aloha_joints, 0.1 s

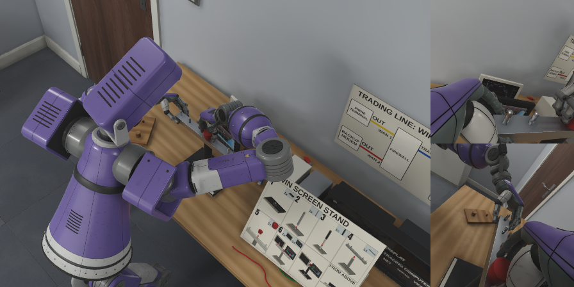R joints 140 54 -125 121 102 -35 -8, 430 -105 1017, 0 -1 -100, 40 92 -1, 43, tips 15 18 124, 24 76 125, 7 76 125, -10 40 66. L joints 47 44 -33 115 74 -47 43, 465 41 983, -18 -80 -58, -98 22 0, 28, tips 15 -25 124, 21 -68 125, 4 -68 125, -12 -63 121. Torso joints 457. Base. Camera -533 -695 2320, 55 32 -77, 54 -84 3
[0.827, 0.774, -0.573, 2.004, 1.291, -0.816, 0.756, 0.29, 0.015, -0.025, 0.124, 0.021, -0.068, 0.125, 0.004, -0.068, 0.125, -0.012, -0.063, 0.121, 2.437, 0.948, -2.173, 2.118, 1.779, -0.618, -0.143, 0.45, 0.015, 0.018, 0.124, 0.024, 0.076, 0.125, 0.007, 0.076, 0.125, -0.010, 0.040, 0.066, 0.457, 0.000, 0.000, 0.000]

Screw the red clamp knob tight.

[0.827, 0.773, -0.571, 2.004, 1.291, -0.817, 0.756, 0.14, 0.016, -0.035, 0.122, 0.021, -0.063, 0.124, 0.004, -0.063, 0.123, -0.012, -0.063, 0.122, 2.187, 0.943, -1.878, 1.952, 2.058, -0.883, -0.742, 0.45, 0.015, 0.019, 0.124, 0.024, 0.076, 0.125, 0.007, 0.076, 0.125, -0.010, 0.040, 0.065, 0.457, 0.000, 0.000, 0.000]
